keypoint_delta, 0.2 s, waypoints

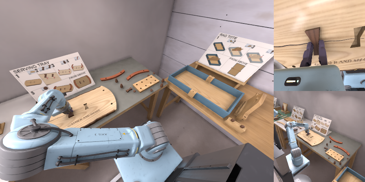R -468 575 323, -11 98 17, 82 -1 58, 17. Base. Camera 616, 0 75 67, 100 0 0

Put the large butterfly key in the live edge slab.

R500502501515500510486500490 B500500500
